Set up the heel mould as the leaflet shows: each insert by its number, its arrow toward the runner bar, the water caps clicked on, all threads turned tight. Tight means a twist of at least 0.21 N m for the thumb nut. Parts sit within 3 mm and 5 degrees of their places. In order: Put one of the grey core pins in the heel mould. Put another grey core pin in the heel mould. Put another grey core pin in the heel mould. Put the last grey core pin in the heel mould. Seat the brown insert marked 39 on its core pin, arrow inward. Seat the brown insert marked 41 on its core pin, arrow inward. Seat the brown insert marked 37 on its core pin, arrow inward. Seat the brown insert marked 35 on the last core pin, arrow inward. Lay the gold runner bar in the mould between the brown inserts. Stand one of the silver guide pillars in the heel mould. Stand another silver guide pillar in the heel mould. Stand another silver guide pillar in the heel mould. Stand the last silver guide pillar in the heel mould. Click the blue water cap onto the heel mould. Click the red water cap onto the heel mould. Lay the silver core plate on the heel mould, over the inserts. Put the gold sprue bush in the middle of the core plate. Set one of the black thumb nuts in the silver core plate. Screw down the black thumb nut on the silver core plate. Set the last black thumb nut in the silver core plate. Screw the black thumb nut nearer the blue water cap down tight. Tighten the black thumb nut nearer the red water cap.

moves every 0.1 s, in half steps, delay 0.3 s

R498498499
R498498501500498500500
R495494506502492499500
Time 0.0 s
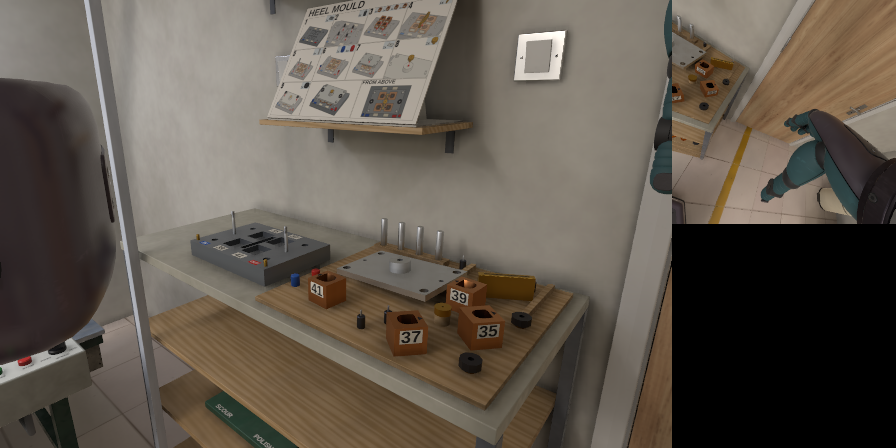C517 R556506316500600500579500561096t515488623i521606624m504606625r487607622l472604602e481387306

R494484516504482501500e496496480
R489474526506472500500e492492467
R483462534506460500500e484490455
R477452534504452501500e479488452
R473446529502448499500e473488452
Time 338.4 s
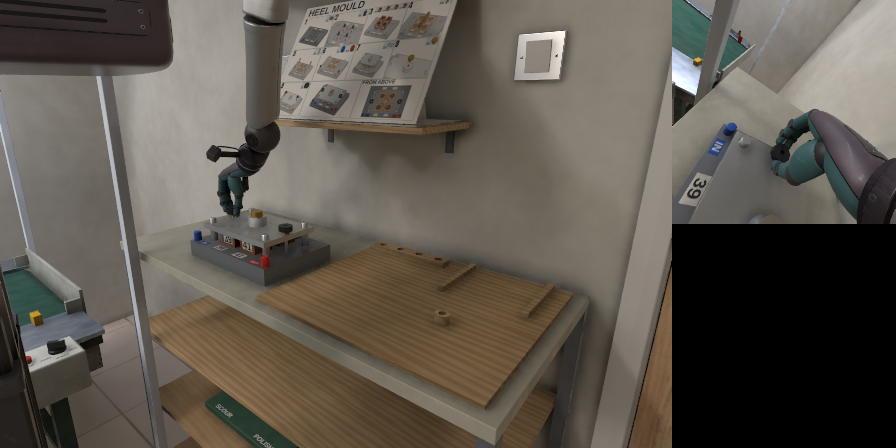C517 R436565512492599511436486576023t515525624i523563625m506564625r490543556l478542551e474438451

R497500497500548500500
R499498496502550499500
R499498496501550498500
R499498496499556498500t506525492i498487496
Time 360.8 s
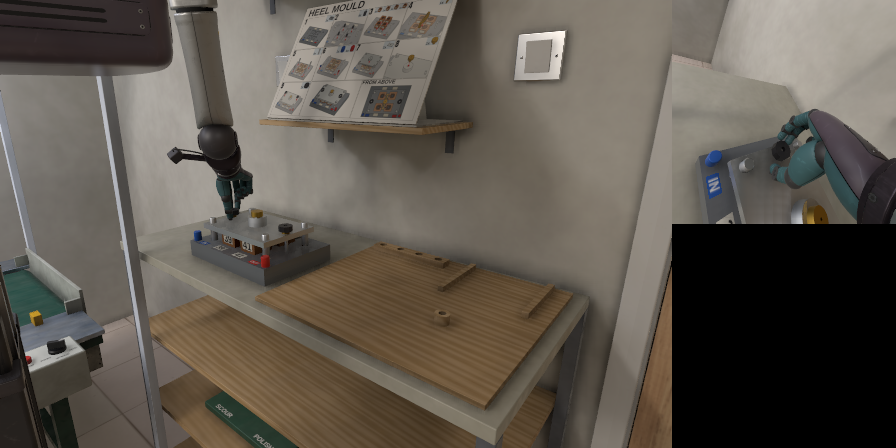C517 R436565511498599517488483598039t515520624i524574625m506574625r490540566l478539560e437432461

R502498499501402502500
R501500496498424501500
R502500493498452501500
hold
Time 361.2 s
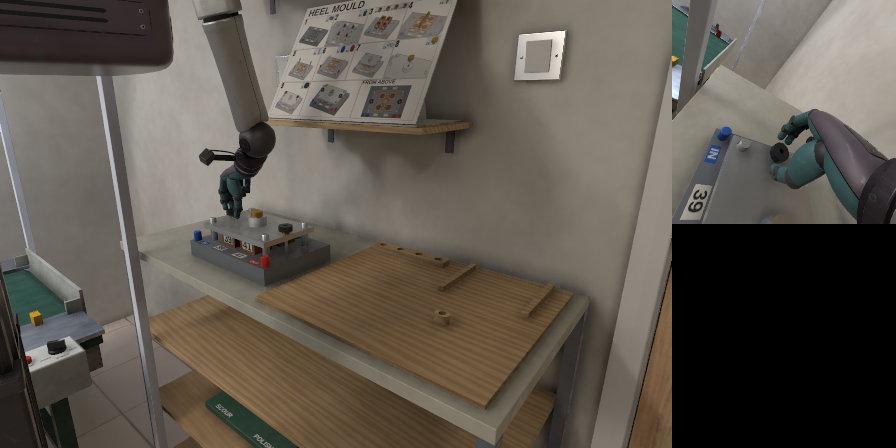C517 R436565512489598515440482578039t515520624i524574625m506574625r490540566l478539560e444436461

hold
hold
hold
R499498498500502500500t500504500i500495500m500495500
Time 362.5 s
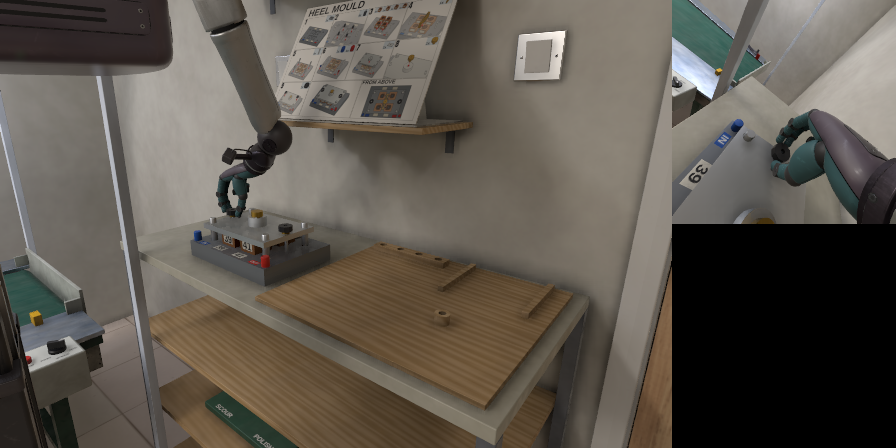C517 R436565511486598511423482561028t515525624i524566626m506570625r490540566l478539560e443440461

R496498493498594501500r500500497l501501497e493472498
R496498493498596501500t503523493i499490497m499490496r500500497l501501497e443486506
R496498493498596501500i499489497r500500497e398488509
R496498495499598498500r500500497l500500498e371496507
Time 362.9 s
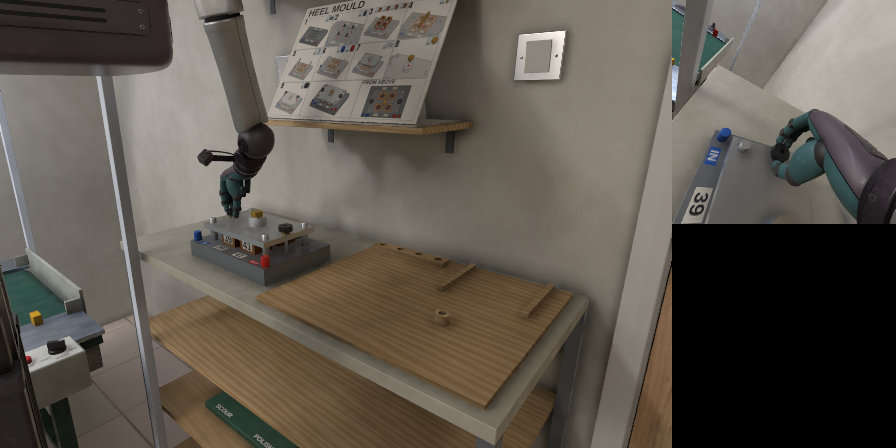C517 R436565512491598517452481586024t514526624i523564625m506565625r490540564l479539557e446435461

R496498495499598498500t504521494m500489496r500500497l500500498
R497498497501594498500
R497496497501592498500r500501497l500501498e386508490
R495496497502590499500e436514494
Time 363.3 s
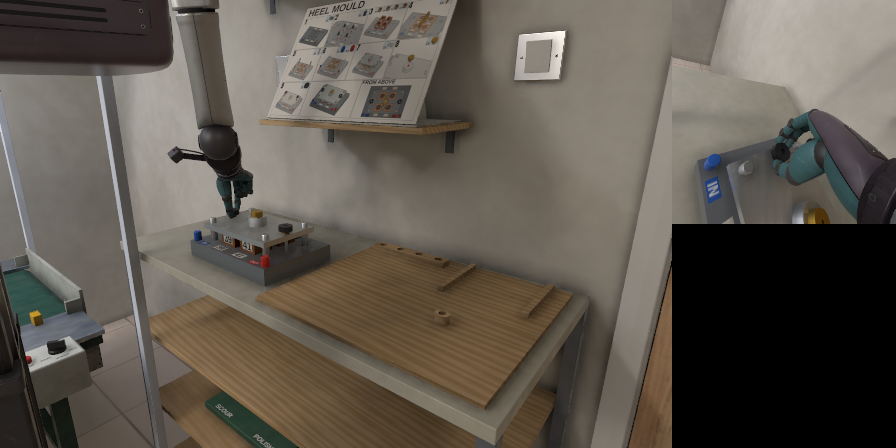C517 R436565511499598518503482598023t513527624i524564625m506566625r490540560l479540554e435433461

R496498499502596499500e505520503
R496498499502606499500e548534508
R498498499500618500500t505521494r499501499l500501499
R498498501498632501500
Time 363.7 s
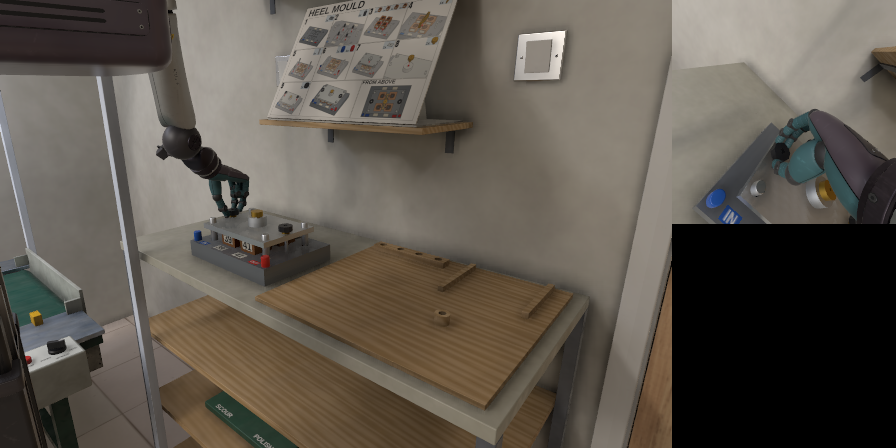C517 R435565512509598516551482584023t514527624i524565625m506566625r491541557l479541552e417433460

R498498501496640501500
R498498499496632501500
R497498497496610501500
R498498494498570501500
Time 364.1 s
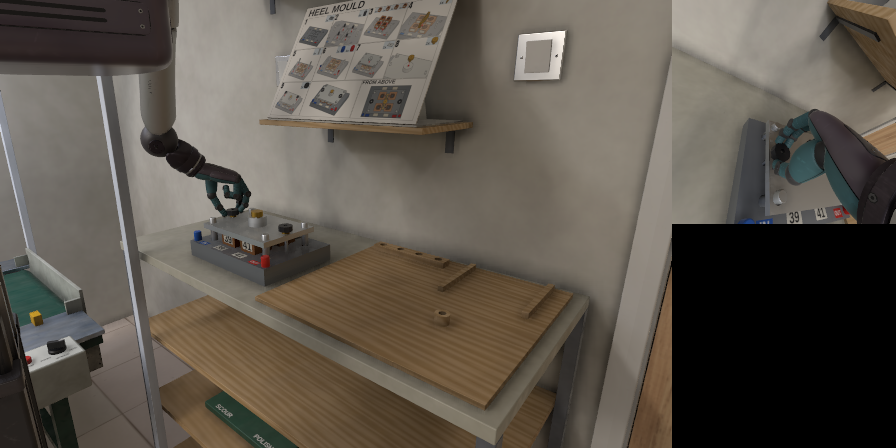C517 R435565512516598509590481539023t514527624i524564625m506566625r490542556l478542551e424440462

Ri497488496r500501499
R498498494500514500500
hold
hold
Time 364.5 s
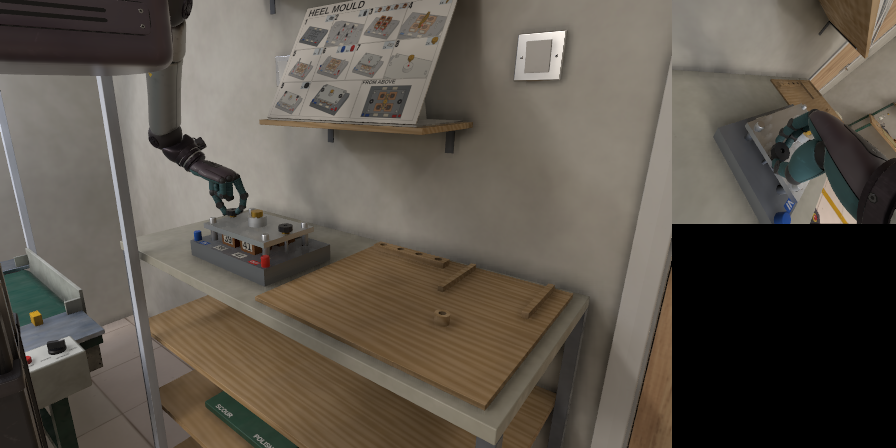C517 R435565512517598496596482478023t516528624i525565626m506566625r490542556l478542551e425456461

hold
Rt500518494m500489496
R498498494501498498500t500508498i499494499m500495499
R498498494501494498500t500499500i500501500m500501500
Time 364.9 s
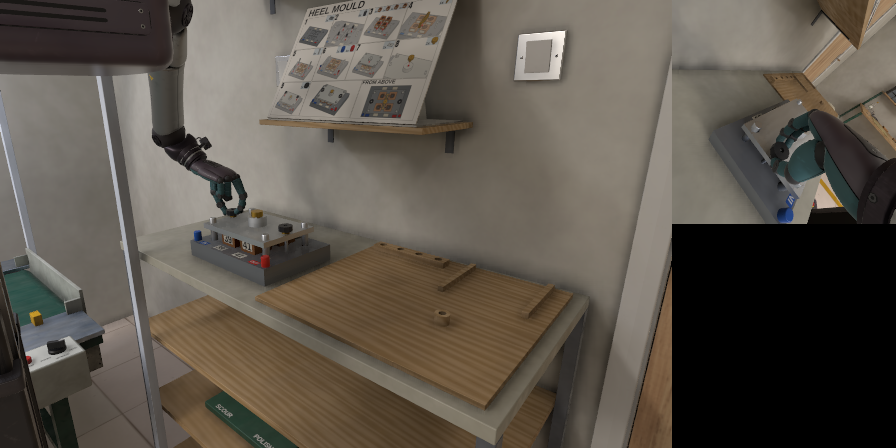C517 R435565512517598495595483473023t517528624i524566626m506566625r490543556l478542551e425458461

R498498494501488498500t500497500i500503500m500503500
R501498496501464498500t500495500i500504500m500504500
R503498495501434498500t499492500i499506499m500506499r500499502l500499501
R505496496502400499500t498494500m500506499r500498506l501498505
R505496494502376499500t498497500i500503499m500503500r500499505l500499504
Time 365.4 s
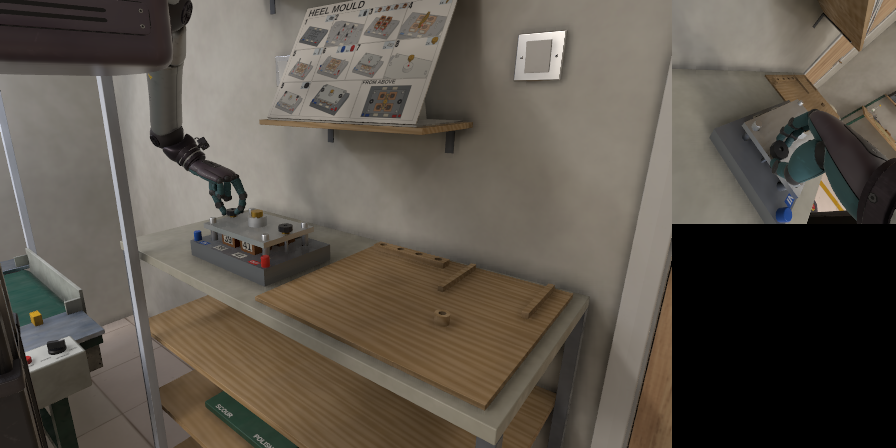C517 R435565511517598495596482477029t518526624i524570626m506569626r490543556l478542551e425457461

R503496491500370500500i501500500r500498504l501498504
R500498487500376500500i500499500r500499505l500499504e452422492
R498498488500386500500e421446486
R500498487498396501500r500501503e425470487
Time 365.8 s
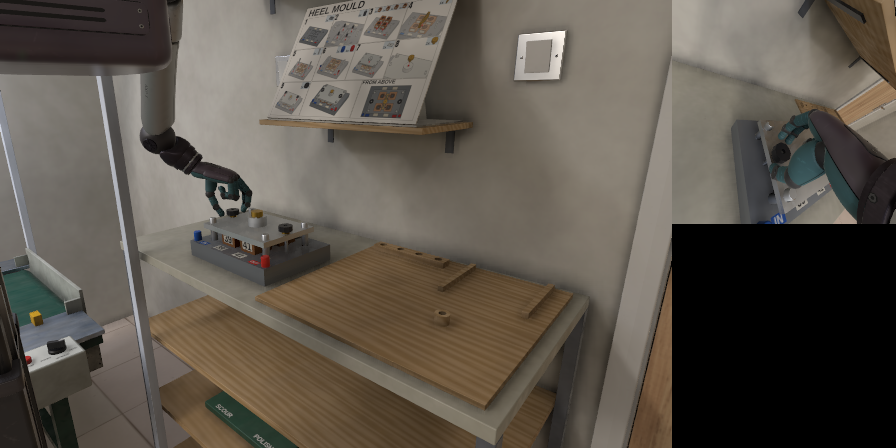C517 R435565512518598507594481529040t516520624i523575625m506575625r490541561l478540555e425445462

R503498489496404499500r500500502l500500502e475484495
R505498490496410499500r500500501
R506500492498412501500
R505500494501408502500
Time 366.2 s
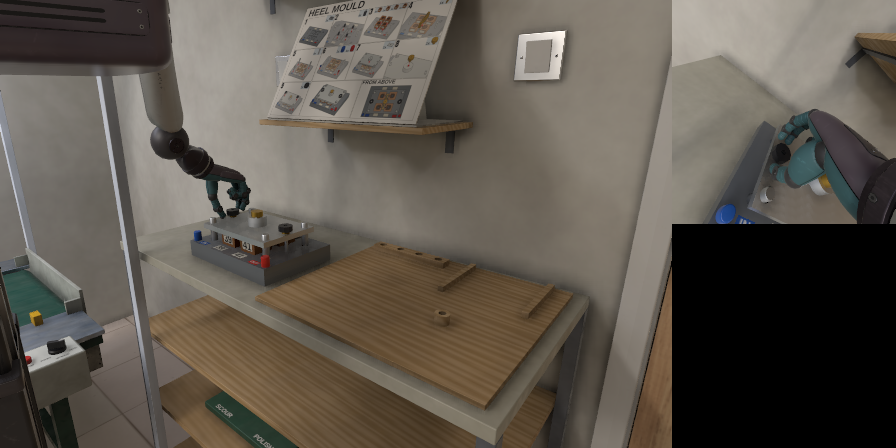C517 R435565512511598516557481580039t515520624i523574625m506574625r490540565l478539558e416434460

R501498498503404503500
R500496500503402503500
R501494502503402503500e614508491
R505496503502402501500e565520495
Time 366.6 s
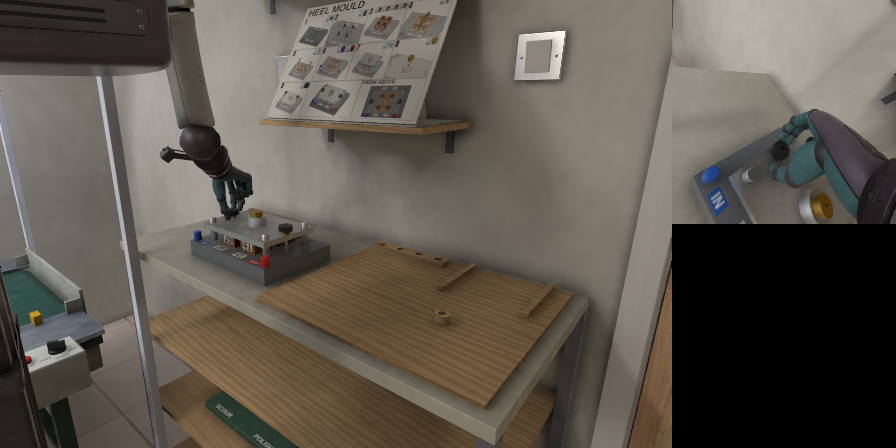C517 R436566511503599517512483598039t515520624i523574625m506574625r490540566l478539560e426433461

R504496501502402501500e511534503
R504498501501402502500e491542505
R501498498499406502500
R501498496498430501500
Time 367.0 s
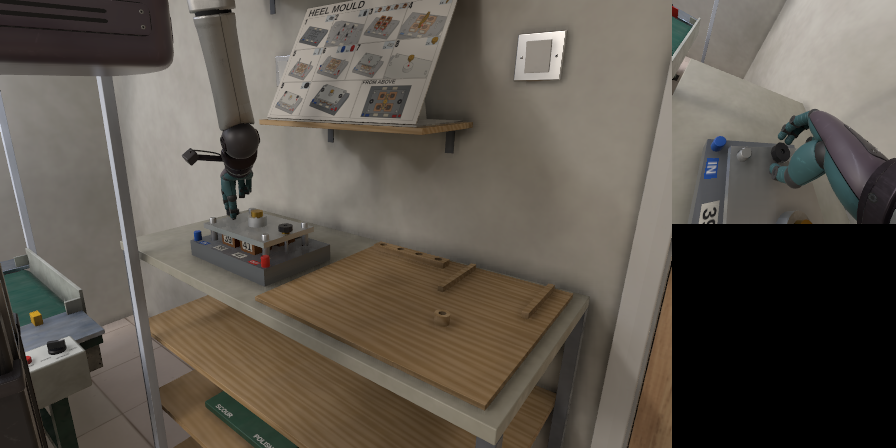C517 R436565511494598517460482590039t515520624i523574625m506574625r490540566l478539560e443433461

R502498493498458501500
hold
hold
hold
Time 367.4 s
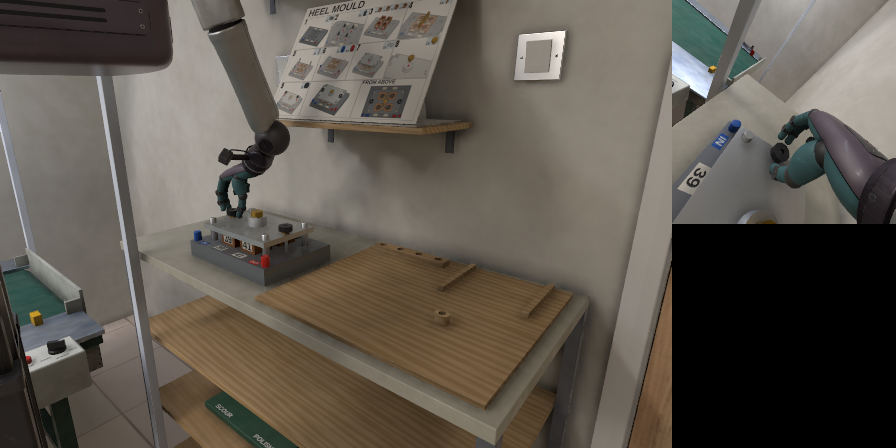C517 R436565511486598512423482562039t515520624i523574625m506574625r490540566l478539560e442440461

hold
Rt500504500i500496500m500495500
R499498498500502500500
R499498498500504500500t500504500i500496500m500495500
Rt500504500i500496500m500495500
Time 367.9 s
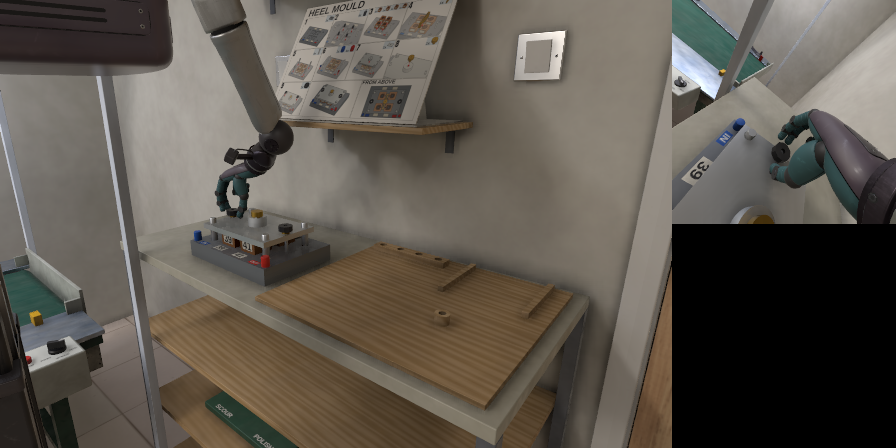C517 R436565511486598510421482558039t515520624i523574625m506574625r490540566l478539560e442441462

R499498498500506500500i500496500m500494500
R499498496500512500500t499503500i500496500m500500499
R499498496500536500500t499504500i500496500
R499498496502564501500t499500500i501500500m500497499
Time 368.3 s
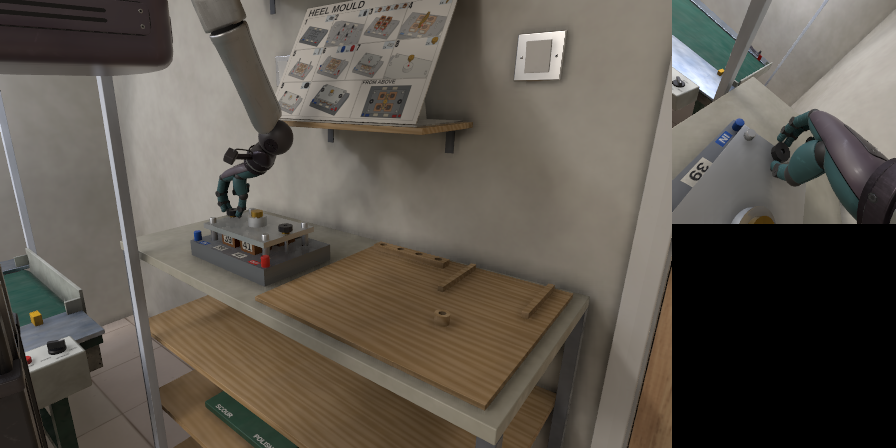C517 R436565511486598510421482559030t516524624i523569625m506569626r490540566l478539560e442441462

R499498496502584499500t501508498i500497499m500492498r500500499l501500499e519462494
R496500495500592500500t503517495i499493498m499488497r500500497l501500497e523466493
R493500492498594501500t504524492i498489497m499489496
R493500492498596501500t504523493r500500497
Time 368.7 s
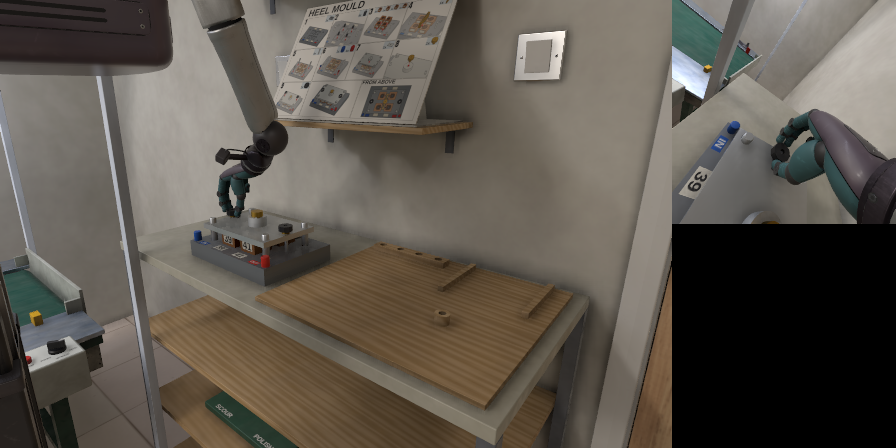C517 R436565511487598513432482571027t514526625i524567626m506569625r490540566l478539560e443438461

R491500492498596499500i498489497r500500497l501501497
R492500494499598498500
R494500493499596498500m500490497r500500497
R494500495499592498500t505522493r500500497l500500498
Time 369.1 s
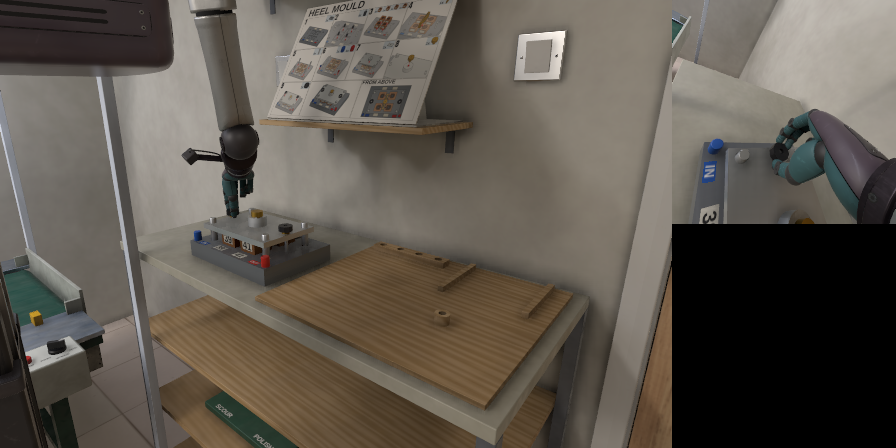C517 R436565511495598518477481595023t514527624i524566625m506565625r490540563l479539557e443433461

R494498495499588498500
R493498498502588499500r500501497l500500498e411512489
R492500500502592499500e477518499
R492500500502598499500e540528509
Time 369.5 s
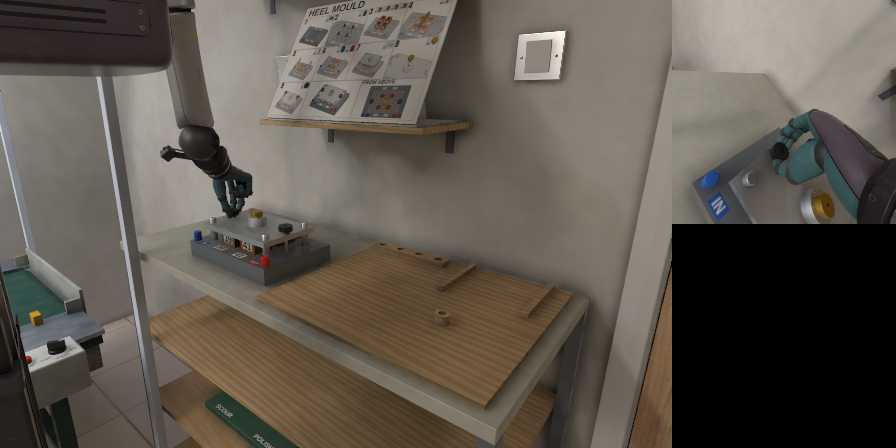C517 R436565511505598517528482594023t514528624i523566625m506565625r490540560l479540554e424433461

R494500502500606500500r499501499l500501499e553542511
R495500504498622501500
R495500504496636501500
R496500501496634501500t506522493r500502499l500501499
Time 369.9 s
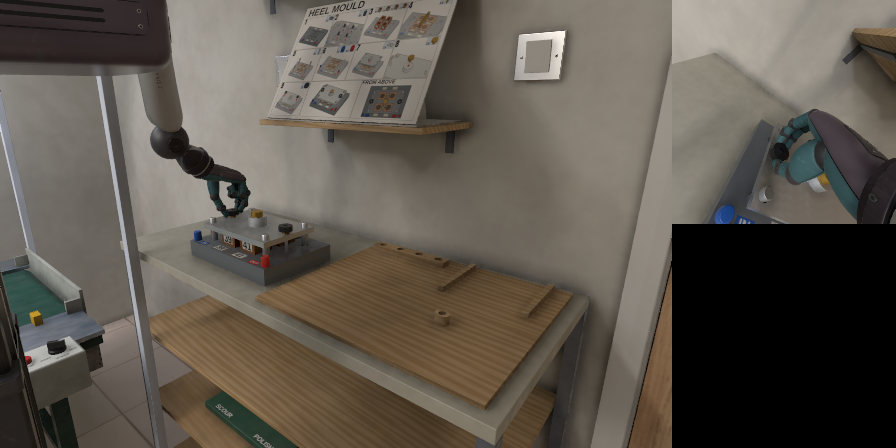C517 R436565511512598514570481568023t514528624i523566625m506565625r490541557l479540552e416435460

R496500501497618503500
R498500499499582502500
hold
R499498496500518500500i498487496
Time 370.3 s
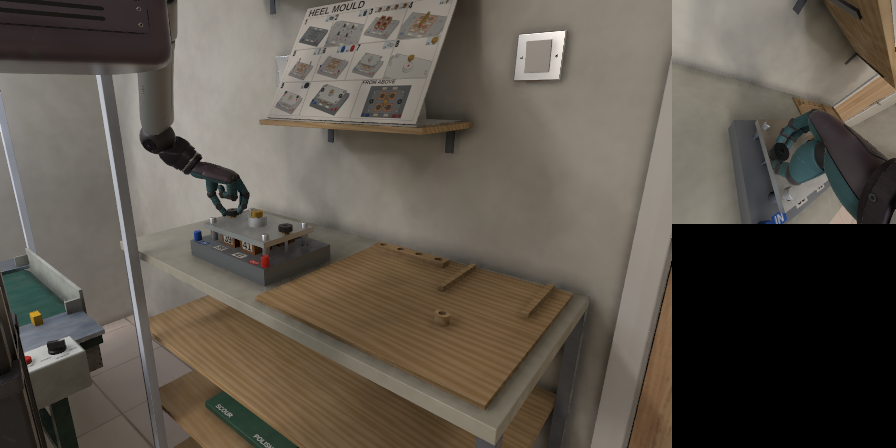C517 R436565512519598503598481507023t513528624i523566625m506565625r490542556l478541551e423447462

hold
hold
hold
Rt501512497i499492498m500495498
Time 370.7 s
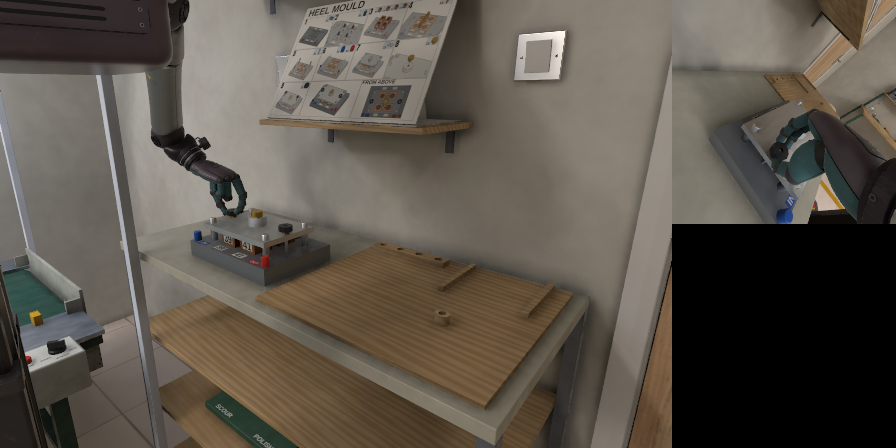C517 R435565512517598495595482473023t516528624i523567625m506565625r490543556l478542551e424457461

R499500498500498500500t500501500i500499500m500499500
R499500498500494500500t500498500i500502500m500502500
R499500498502488499500t500496500i500504500m500504500
R499498498501464498500t499492500i500507500m500508500r500499502l500499501
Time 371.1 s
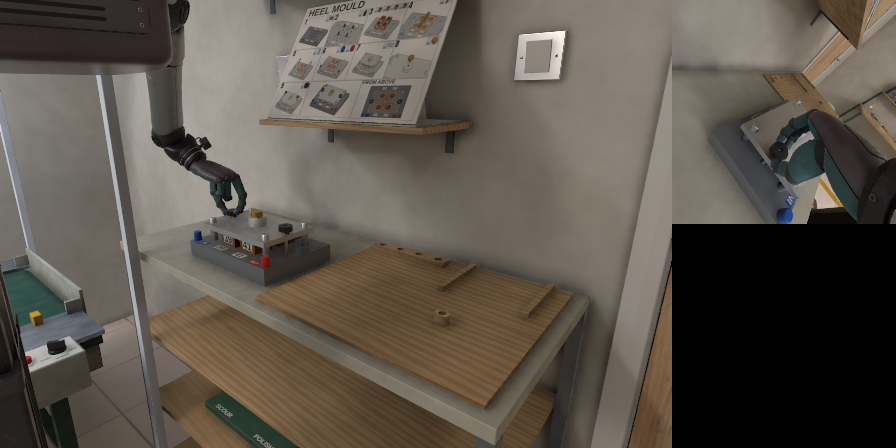C517 R435565511517598495595482473023t517528624i523567625m506565625r490543556l478542551e424458461

R501496498501434498500i500507500m500509500r500498504l500498504
R501496496501398498500t499496500i500503500m500506500l500499503
R502496493502376499500t499499500i500499500m500501500r500499506l501499505
R501496489500374500500e465408496
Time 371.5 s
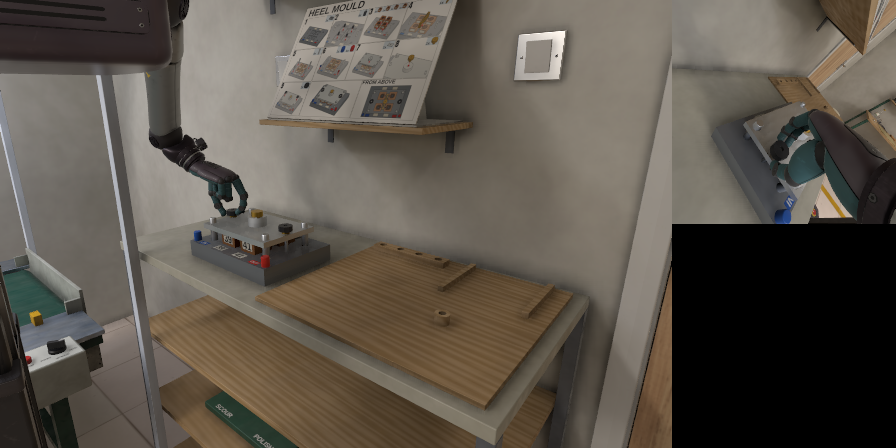C517 R435566512518598497597482483035t516522624i523573626m506571626r490542557l478541551e424456461

R500498487498382501500r500500504l500500503e449428490
R500498487498392501500r500500502l500500502e420454484
R501498489498402501500r500500502l500500502e422476484
R503498489498410501500r500500502e460488491
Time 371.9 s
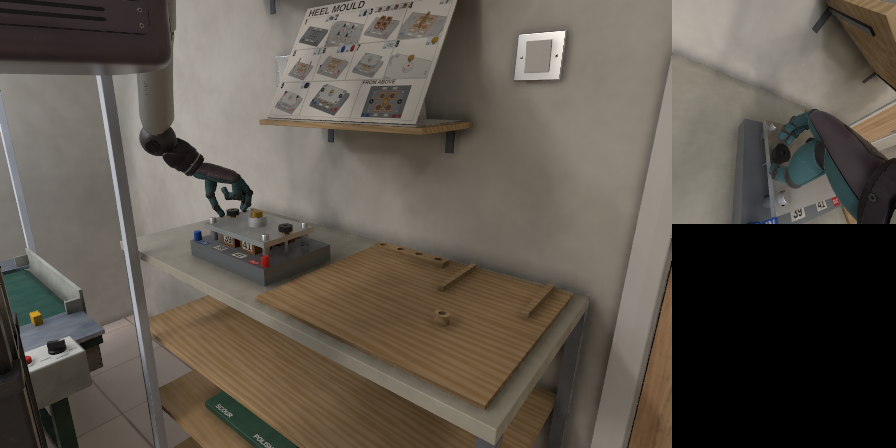C517 R435565512517598510587481545039t515520624i523574626m506574626r490541563l479540557e422441462

R505498488498416499500e524490503
R505500490498418501500e577494513
R502500493501414502500l501499501
R499500498501408502500
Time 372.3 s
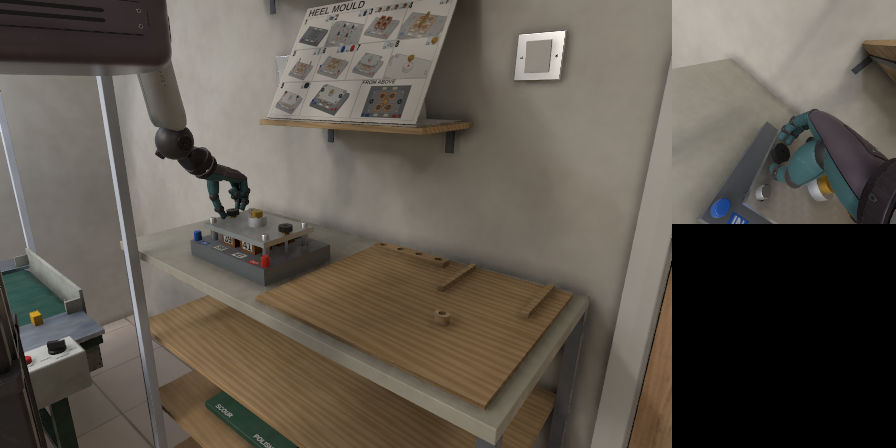C517 R435565512510598516551481584039t515520624i523574626m506574626r490541565l478540559e411434459

R500498500501402504500
R501496502503400503500e635508497
R502494501503400503500e591512496
R504496501502400501500e534530500
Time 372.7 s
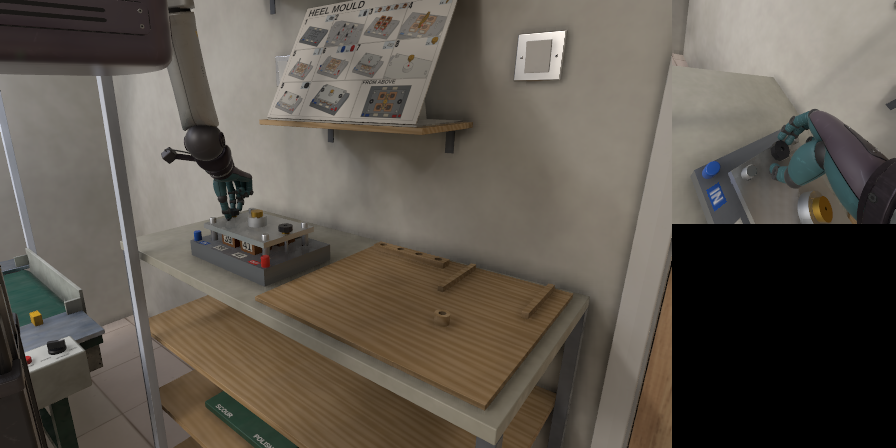C517 R436566511502599517506483598039t515520624i523574626m506574626r490541566l479539560e425433461

R504498501501400502500e495544504
R502498499501400502500
R501498498499416502500
R500498494499446502500
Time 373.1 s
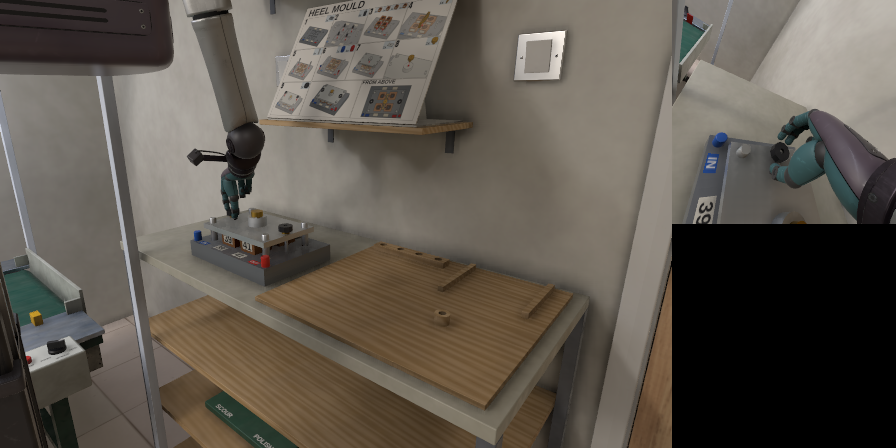C517 R436565511492598516453482587039t515520624i523574626m506574626r490541566l479539560e440435461

hold
hold
hold
hold
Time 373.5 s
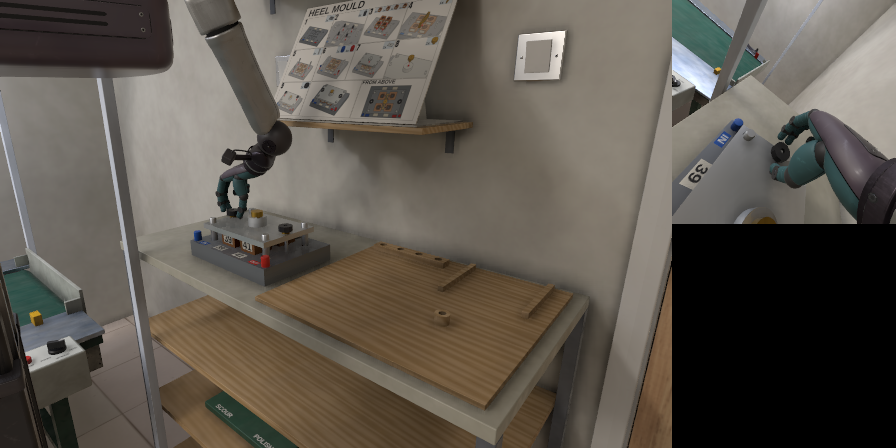C517 R436566511486598511422482560039t515520624i523574626m506574626r490541566l479539560e439442462

Rt500504500i500494500m500495500
R499498498500502500500
Rt500504500i500494500m500495500
R499498498500504500500t500504500i500494500m500495500
R499498498500506500500i500494500m500495500
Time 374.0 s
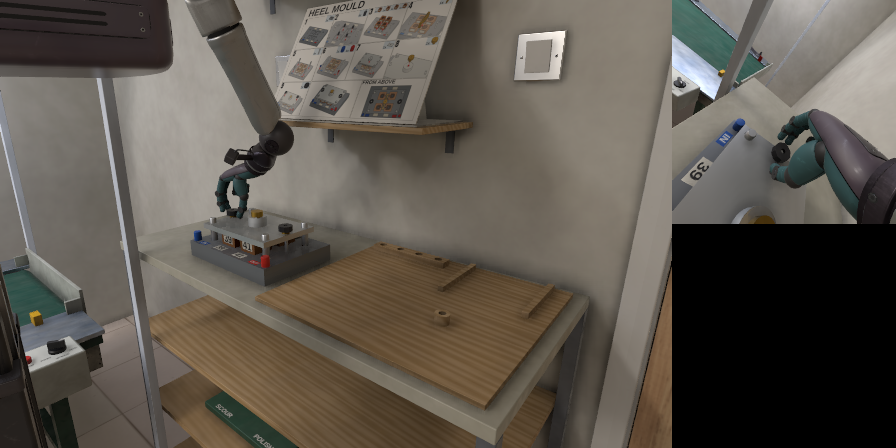C517 R436565511485598510421482558037t515521624i523573626m506573626r490541566l479539560e439442462

R499498498500512500500t500504500i500493499m500497499
R499498496502536499500t500501500i500498499
R499498496502564499500t500509498i499495498m500495498r500500499l500500499
R499498496502584499500t502517495i499491497m500491497r500500497l500500497e515456495
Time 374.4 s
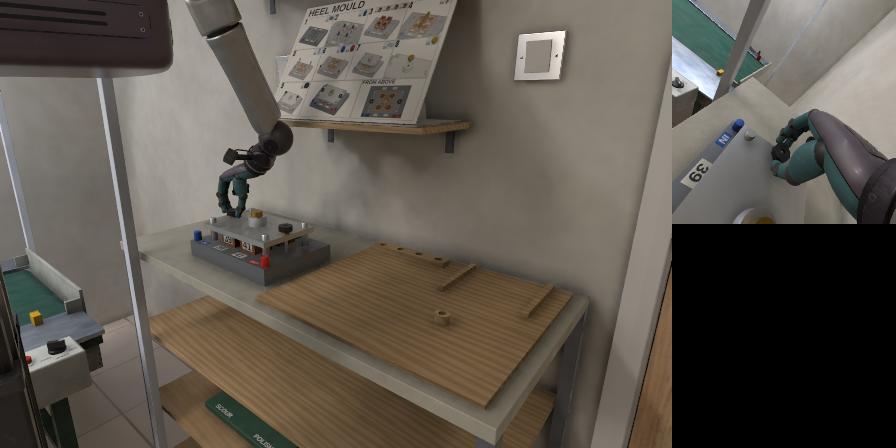C517 R436565511485598511422482560026t515525624i524565626m506567626r490541566l479539560e439442462

R498498494500594500500i499492498l501500497e517458495
R496498495498596501500i499491498r500500497
R496498493498598501500t501516496r500500497l501501497
R496498493498598499500t501518495i498490497m500491497
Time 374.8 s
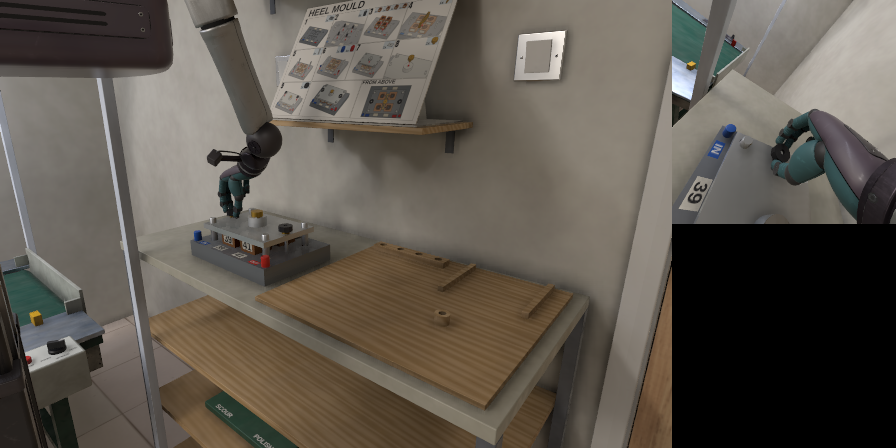C517 R436565511489598515442481579024t515526624i524564625m506566625r490541565l479539559e440438462

R496498493499600498500t502520494m500490497r500500497
R498498494499596498500t503522493i497489496m499489496r500500497l500500498
R498498494499592498500l500500498
R498498494499586498500m499488495r500501497l500500498
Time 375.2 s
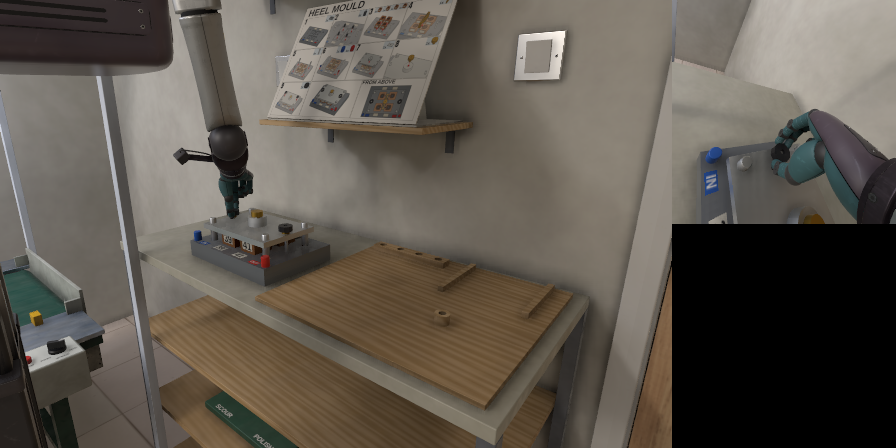C517 R436565512497598518491482598023t515527624i525563626m506566625r490541561l479540555e435433461

R496498495502584499500i498488496l500501498e405512482
R497498497502586499500e465512494
R495498497502590499500e534518509
R497498497498596501500r499501499l500501499e572528516
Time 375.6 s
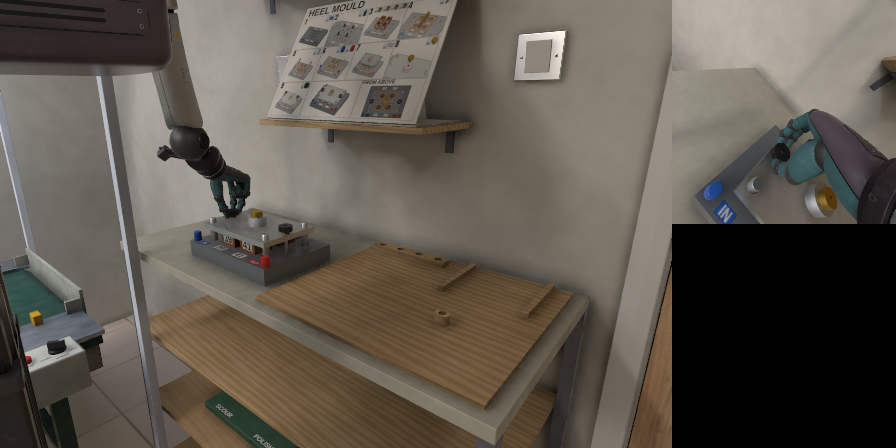C517 R435565512507598516540482590022t516527624i524564626m506566625r490541558l479540553e415434460

R498498499498608501500e578552516
R498498499498628501500
R498498499496634501500
R497498497496626501500
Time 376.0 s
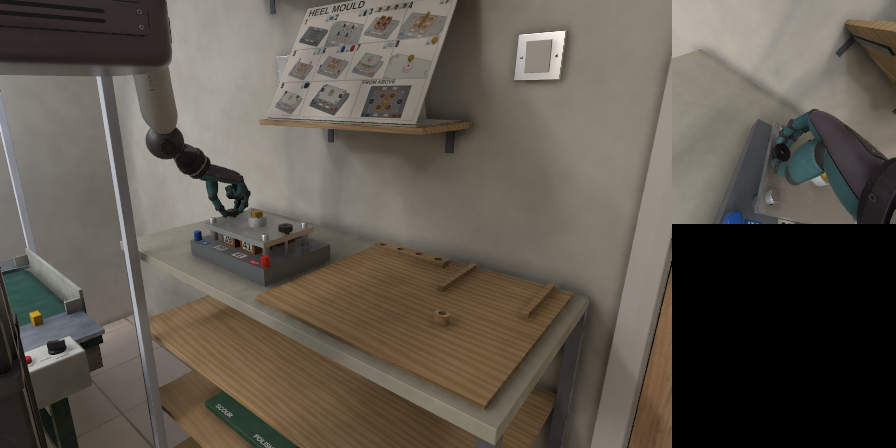C517 R435566512514598513577481560022t515527624i524564626m506566625r490542557l479541551e415436460

R498498494497598503500
R498498492498560501500
hold
hold
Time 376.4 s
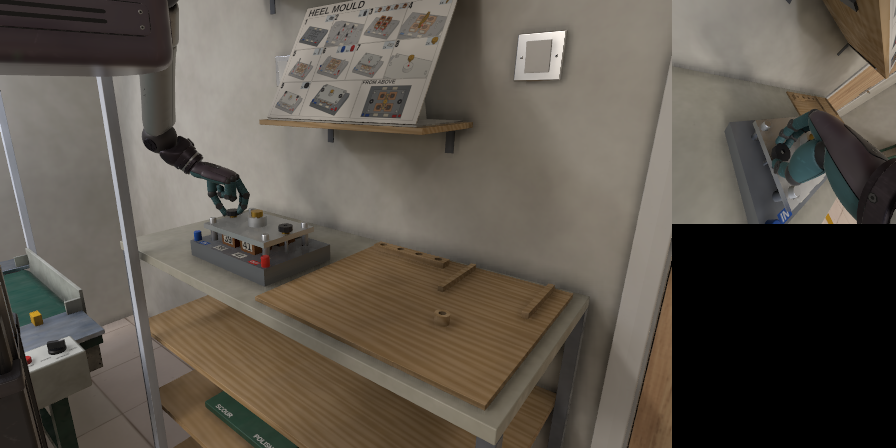C517 R436566512519598501598482497022t515528624i524564626m506566625r490542556l478542551e423450461

hold
hold
R498498492500498500500t499515496i498489497m500491497r500501500
Rt500505499i499496499m500497499
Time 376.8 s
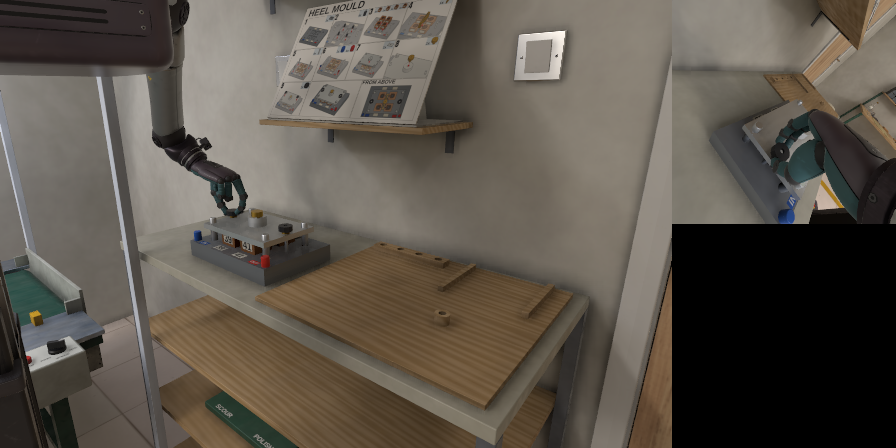C517 R436566512517598495594482473022t517528624i524565626m506566625r490542556l478542551e424458461

R496498493500494500500t500499500i500501500m500501500r500499500
R496498495500488500500t500497500i500503500m500503500r500499500
R498498494501464498500t499495500i500504500m500505500
R500498494501434498500t498492500i499508499m500507499r500499504l501498502
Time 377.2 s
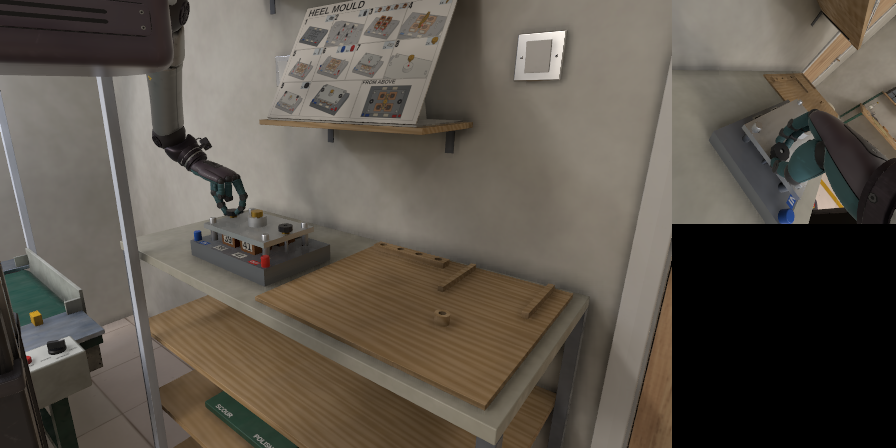C517 R436566512517598495595482473023t518528624i524565626m506566625r490543556l478542551e424458461

R503498495501400498500t498494500l500498505
R505496494502376499500t498497500i499505499m500502500r500499508l500499504
R503496491500376500500i499500500l500499506e472408496
R500498487500386500500i500498500e453430491
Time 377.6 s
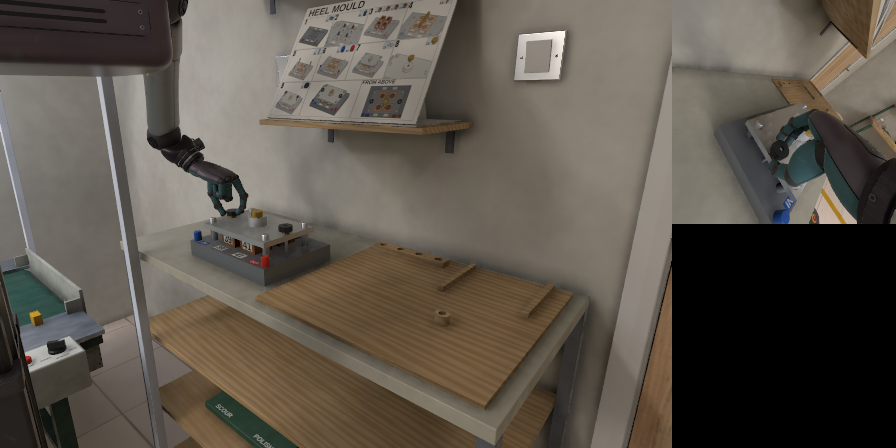C517 R435566512518598498598482489034t518523624i524571626m506572625r490541557l478541551e423453461

R500498487498400501500t499500500r500500502l501500504e429454486
R501498489498408501500e447472489
R503498491498412501500r500500501e477482494
R505498490498414501500
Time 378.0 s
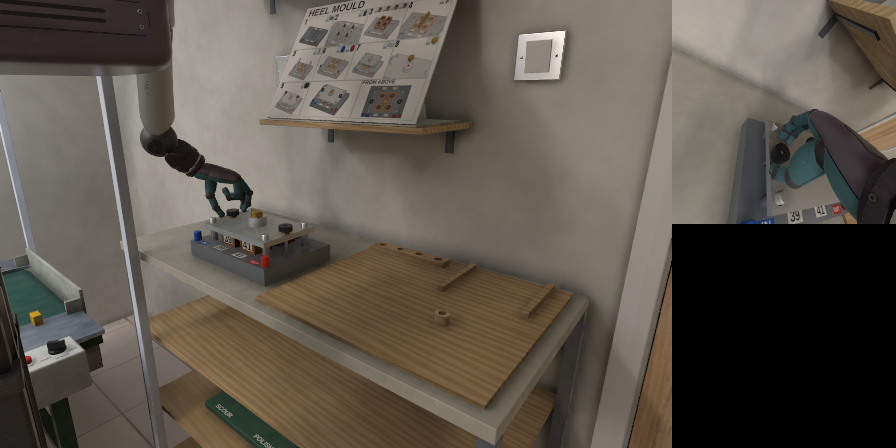C517 R435565512516598510584481551040t516520624i523575625m506574625r490540565l478539558e420438461

R503500491498414501500
R504500493501412502500
R501498496501408502500
R501498498503404503500
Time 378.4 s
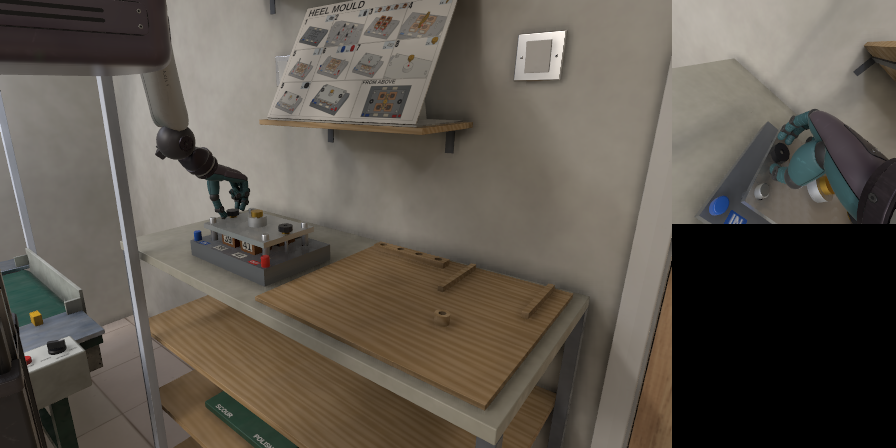C517 R435565511509598516548482586039t515520624i524574625m506574625r490540566l479539559e415434460

R500496500503402503500
R502496501503402503500e604514492
R505496503502404501500e547520496
R505496503502404501500e495534504
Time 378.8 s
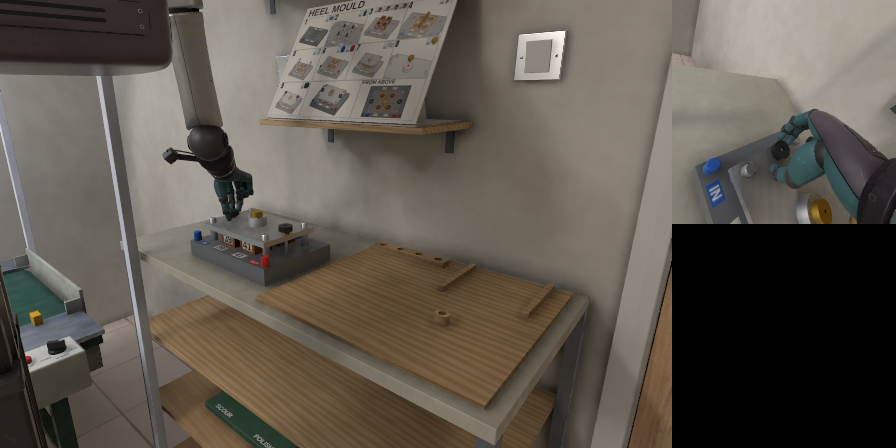C517 R436566511501599517501483599039t515520624i524574625m506574625r490540566l479540560e432433461

R502498499501402502500
R501498498499410502500
R502500493496436501500
R503498495498466501500
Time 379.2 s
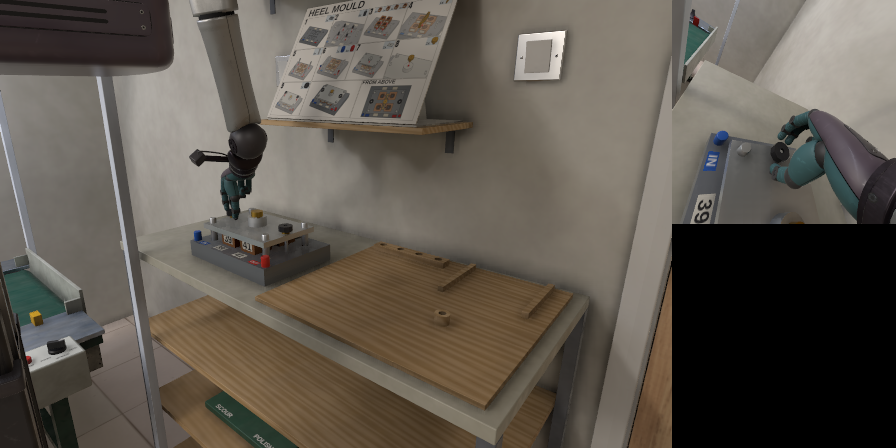C517 R436566511492598516451482585039t515520624i524574625m506574625r490540566l479540560e443435461

hold
hold
hold
hold
